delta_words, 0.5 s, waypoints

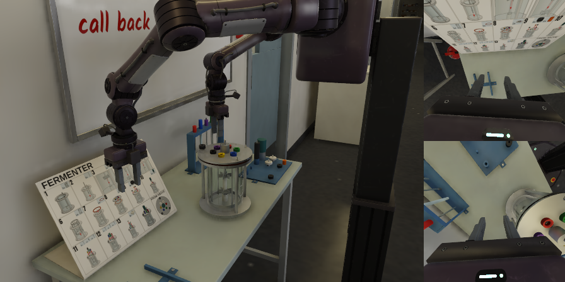R 15 446 1324, 0 100 0, 47 0 -88, 40. L -244 451 881, 0 100 0, 66 0 75, 44. Base. Camera 691, -1 34 94, 100 2 0

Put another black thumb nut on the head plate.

R right 69 down 39 away 78 ccw 33 L right 0 B500500500
